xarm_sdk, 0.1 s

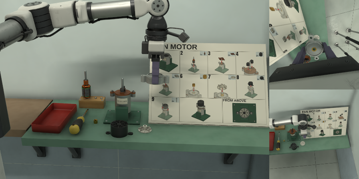R 617 -439 189, 0 1 -100, -100 0 0, 58. Camera -285 -422 472, 94 5 -34, 6 -100 0
arm.set_servo_cartesian([617.5, -439.0, 188.7, 179.8, 0.4, -90.3])
arm.set_gripper_position(444)

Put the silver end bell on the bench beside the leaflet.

arm.set_servo_cartesian([597.7, -467.9, 152.2, 179.9, 0.2, -90.3])
arm.set_gripper_position(415)
